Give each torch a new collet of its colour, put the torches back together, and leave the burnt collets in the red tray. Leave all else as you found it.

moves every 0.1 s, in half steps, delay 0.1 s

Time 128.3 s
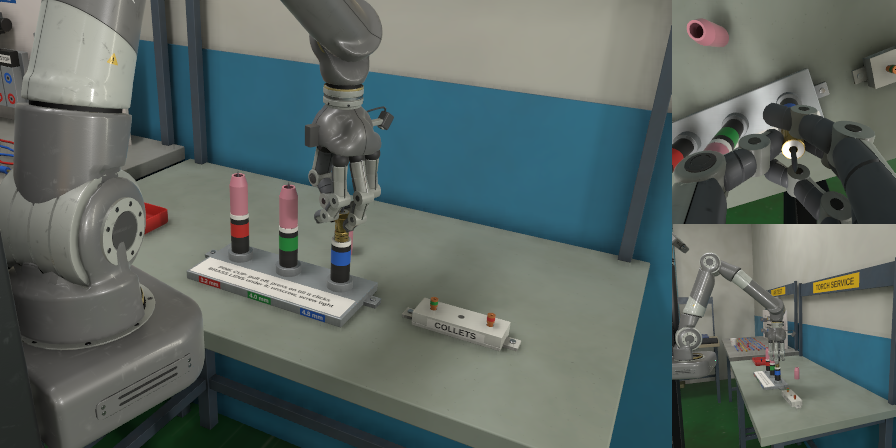C525 R506606495500600500555500416015t500489673i530490669m500527678r470491669e452481434

R508498497500602500500
R506500495500602500500
R505500493500602500500
R504498492500604500500
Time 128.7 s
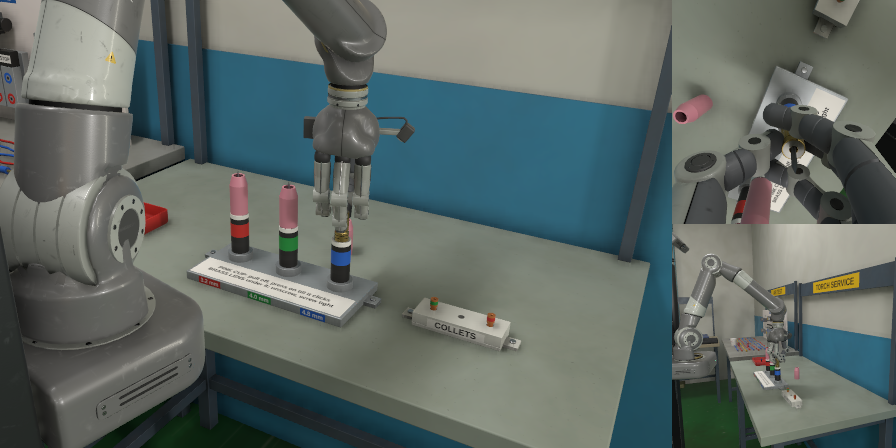C525 R508606496500600500480500402014t500489673i530490669m500527678r470491669e450482437

R502500493501584502500
R499500493501552502500
R499498493500536500500
R498500494500532500500
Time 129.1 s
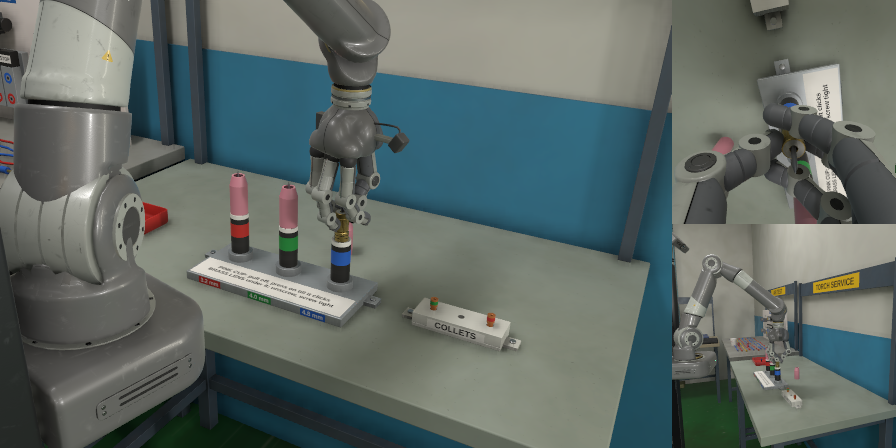C525 R509606495500600500430500428015t500489673i530490669m500527679r470491669e448482439

R498500491500530500500t500525486m500469488
R500500490500530500500
R500500490500532500500e488502507
R498500488498532501500e472506522
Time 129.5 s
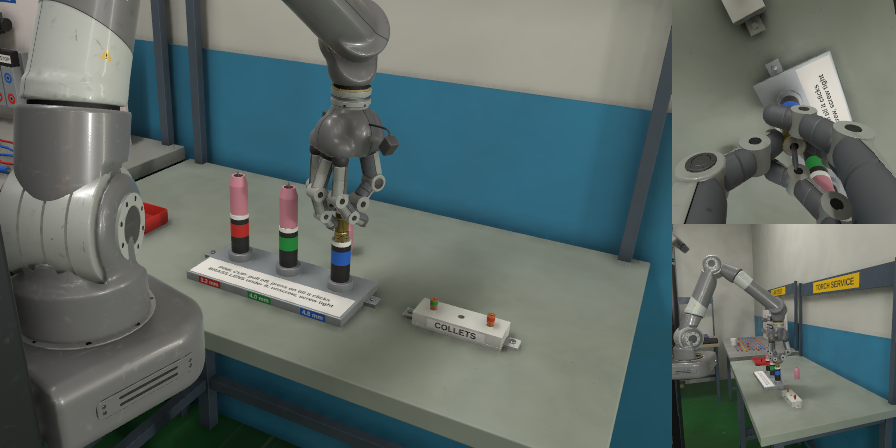C525 R509606495500600501417500444014t500489673i530490669m500527679r470491669e448482440

R498500488498532501500e454514539
R498500488500532500500e445520546
R495500491500534500500e445524549
R497500492499534498500e444530552
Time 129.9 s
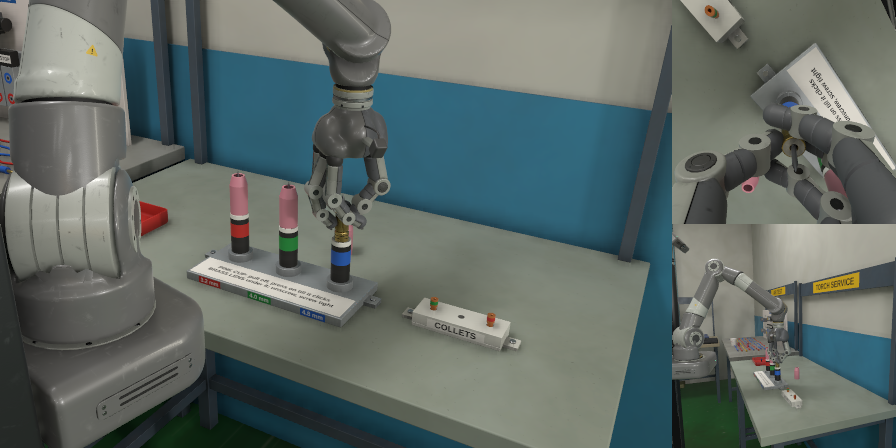C525 R509606495500600501405500469015t500489673i530490669m500527679r470491669e436487450

R497500492499532498500e445536554
R495500491500532500500e448542554
R497500490498532501500t500525487i500499500e453542550
R497500490498520501500e469528532
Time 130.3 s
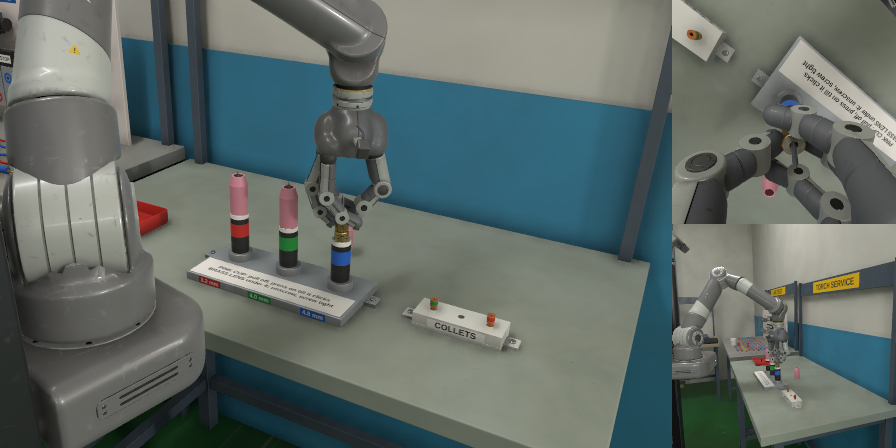C525 R510606495500600500400500493014t500489673i530490669m500526679r470491669e426495462

hold
Rm500469488
hold
Rt500519490m500476491
Rt500506497m500492498e490504503
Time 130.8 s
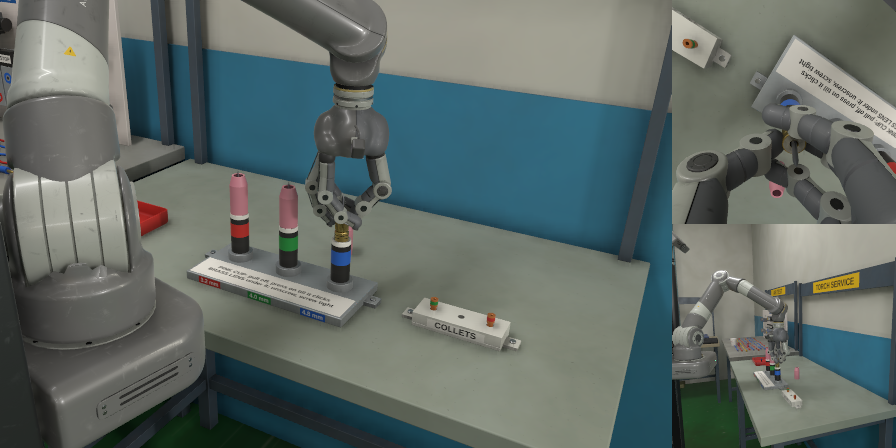C525 R510606495500600500400500495013t500490673i530489669m500526679r470491669e424497464

R494500489500502500500t500499500i500501500m500501500r500501500e486510508
R490500490t500498500i500503500m500502500r500502500e479514512
R487496493t500498500i500504501m500503500r500504501e479512509
R490480497t500499499i500505501m500504500r500505501e477510506
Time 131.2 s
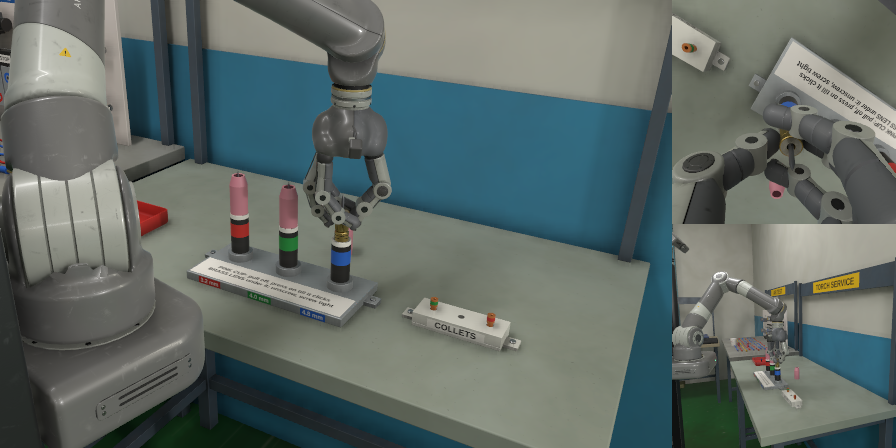C525 R508606494500600501400500497022t500483675i530492669m500529679r470493670e421499465

R496458498t500490499i500526505m500510499r500522505e475510504
R497436502t500481500i500535507m500514500r500531507e472514507
R499426511498496501500t500481500m500509499r500529506e476518511
R501444537498480501500t500490501i500519504m500502500r500520504e487524523
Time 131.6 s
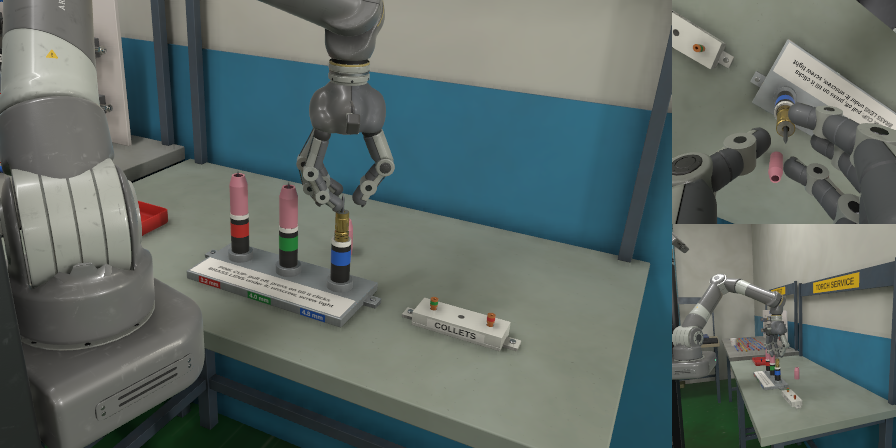C525 R508593495500600501400500496049t500468675i530522676m500541678r470521676e415502467

R504472566498460501500m500497500e505526532
R505504590498432501500i500505501m500494500r500506501e527516524
R504530602500410500500t500501500m500494500
R505556596502398499500m500495500
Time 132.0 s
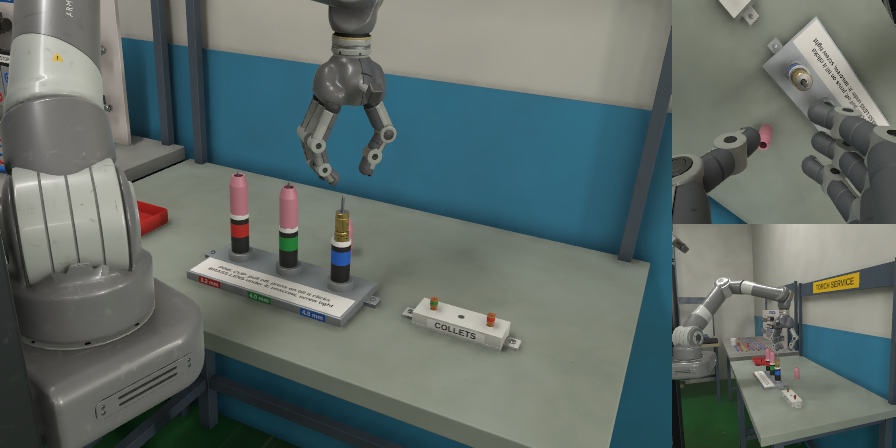C525 R509592513500600499414499450048t500465676i530531678m500536678r470532678e421506472

R505576583503398500500i500501500
R503586572503410500500e552510520
R503586562503426500500e544518524
R501572540504456499500
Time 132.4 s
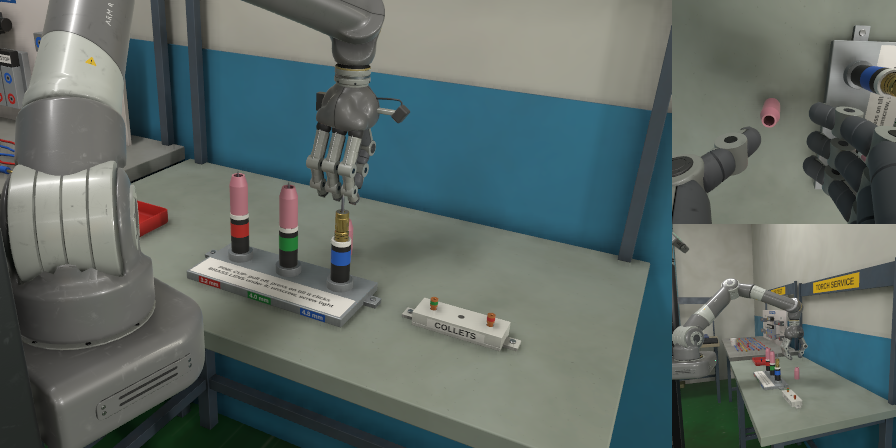C525 R509610529499600499465499406045t500465676i530532678m500533678r470532678e432509478

R499554518
R498528504
R500508500
R500500500500500500500
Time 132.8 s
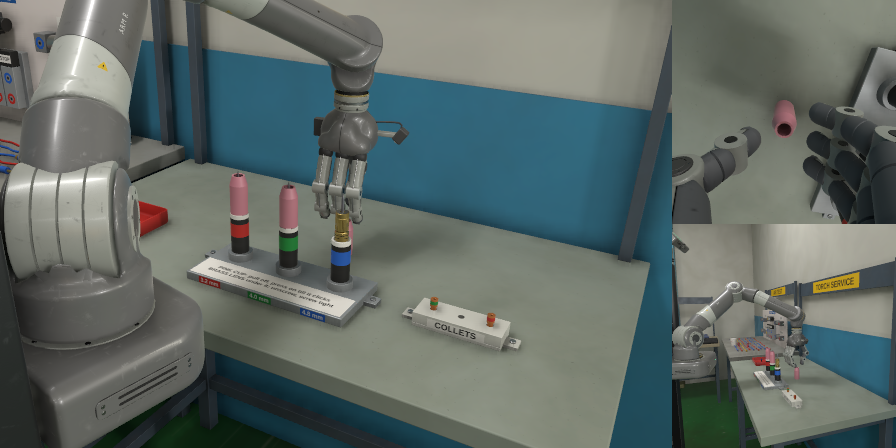C525 R509617532500600500471500404045t500465676i530532678m500533678r470532678e433512480

hold
hold
R499516498
R499534498
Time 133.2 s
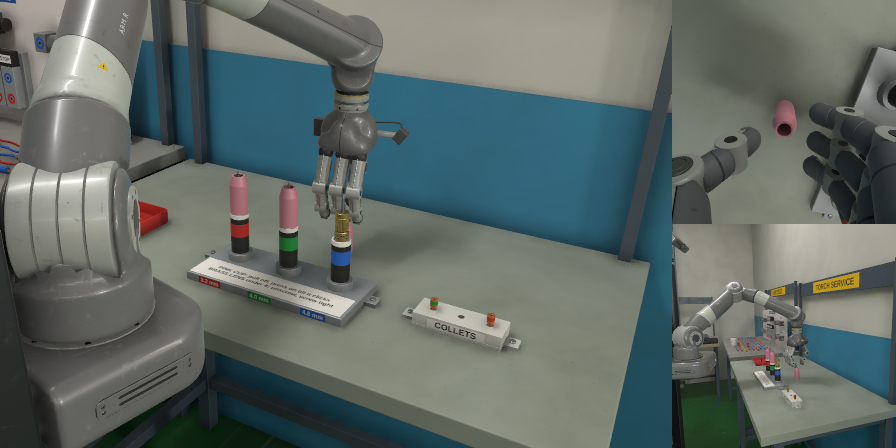C525 R509618532500600500471500404045t500465676i530532678m500533678r470532678e433513481

R502548499
R502552499
R502548499
R499538498
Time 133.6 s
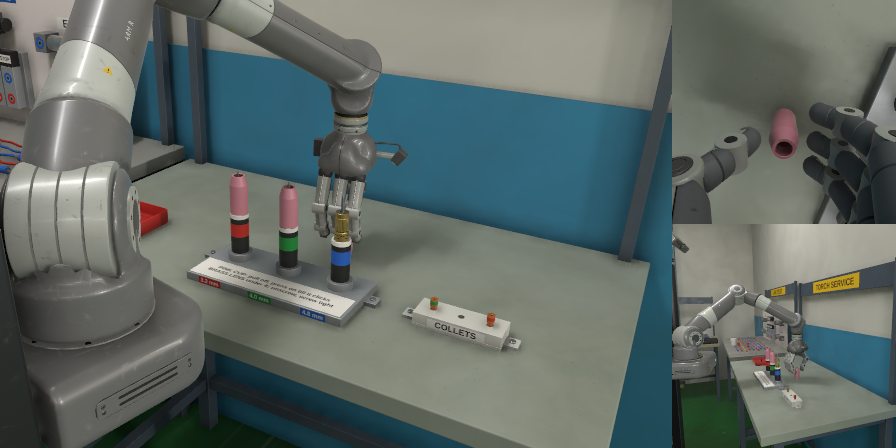C525 R509629532499600500471500404045t500465676i530532678m500533678r470532678e434518484

R500520500
R500506500
hold
hold
Rt500507500m500497501
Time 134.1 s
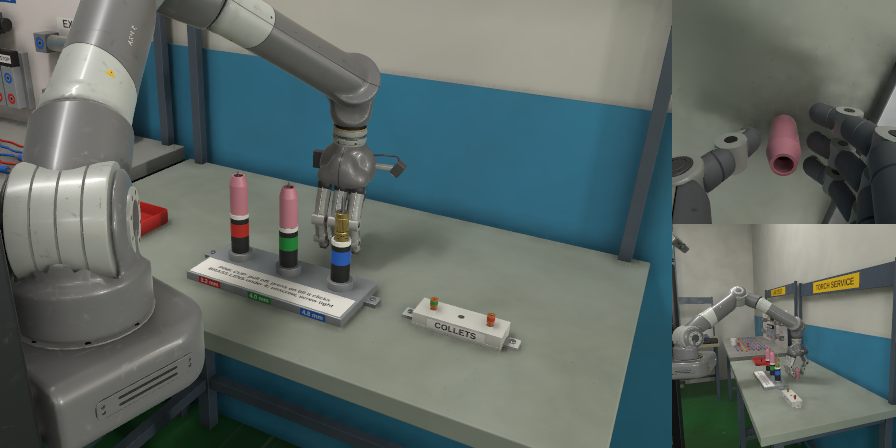C525 R509632532500600500471500404045t500465676i530532678m500533678r470532678e434519485

hold
Rt500507500m500497501
Rm500497501
Rm500496500
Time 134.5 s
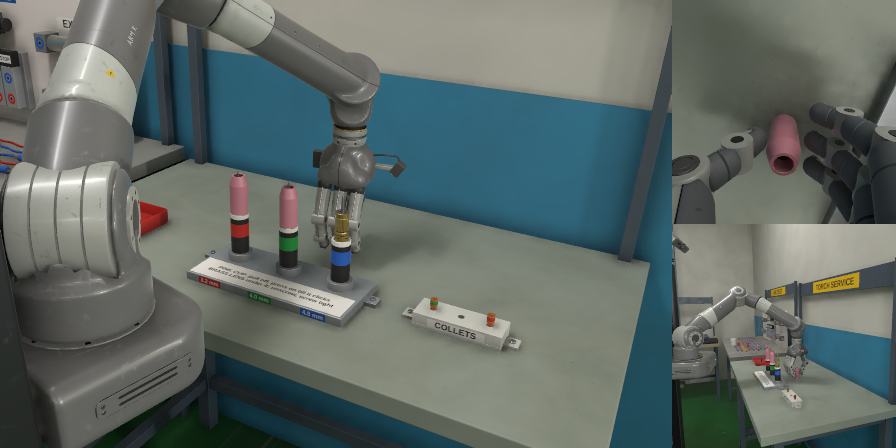C525 R509632532500600500471500404034t500472676i530532678m500530680r470532678e434519485

Rm500495500
Rm500495500
Rm500495500
Rm500495499
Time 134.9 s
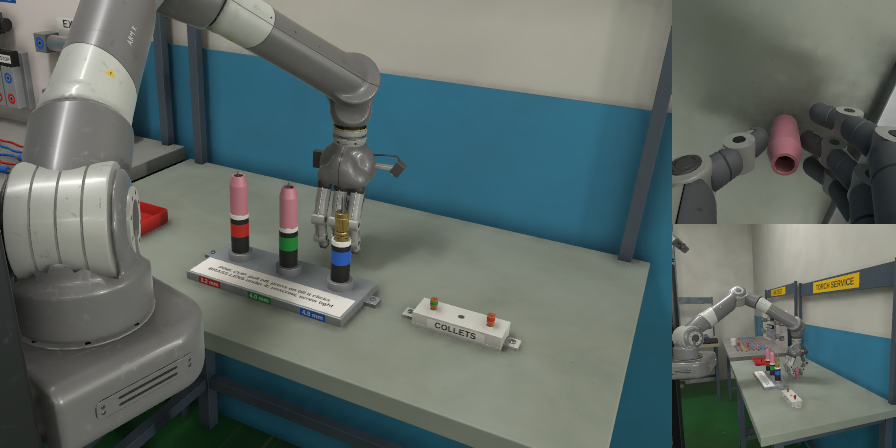C525 R509632532500600500471500404029t500473676i530532678m500525680r470532678e434519485

Rm500494499
Rt500502500
hold
R500496500t500503500
R500482500t500504500
R500462497t500505499
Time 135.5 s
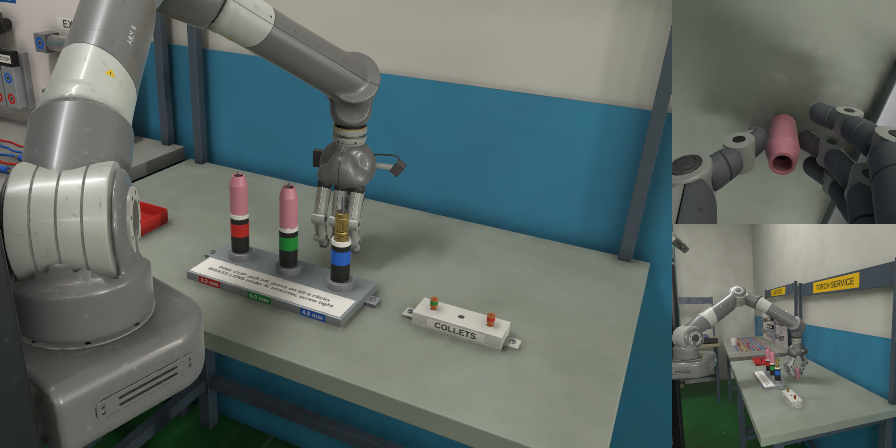C525 R509630532500600500471500404028t500473676i530532678m500523680r470532678e434518485

R500436487
R499416476
R499404460
R499400450
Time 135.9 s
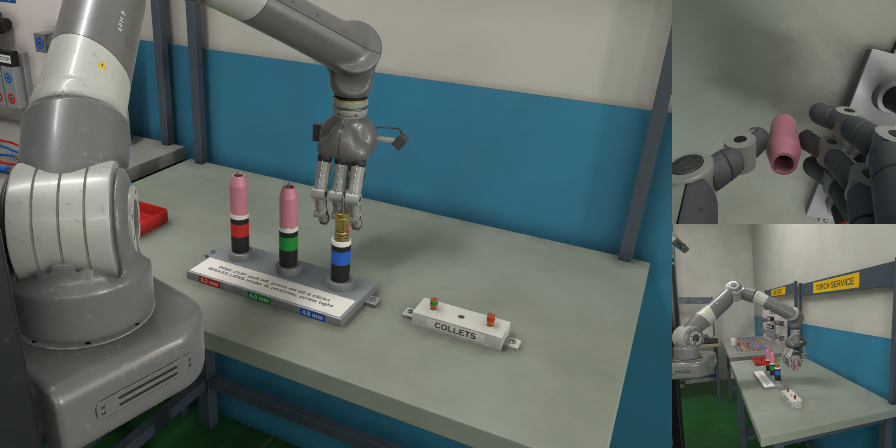C525 R509613527500600501471501404027t500473676i530532678m500524680r470532678e432508476

R498400446
R496402444
R497410436
R497420426
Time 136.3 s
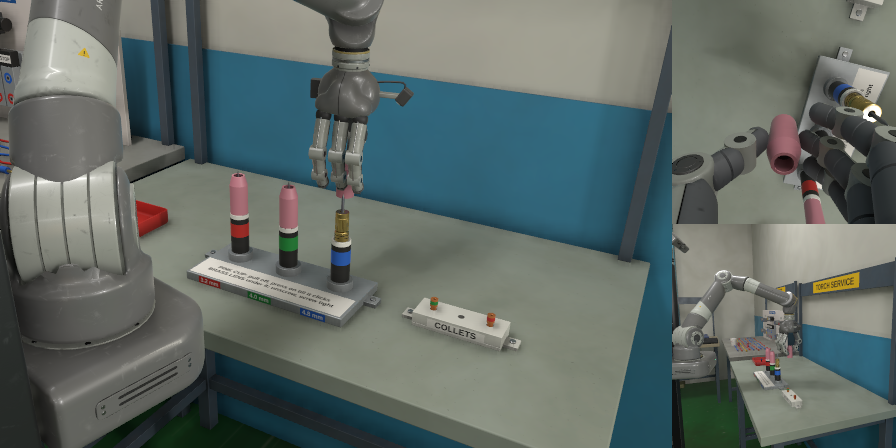C525 R508592514500600501471501404027t500473676i530532678m500524680r470532678e429494461

R497444416
R496470414
R495488430
R497496451
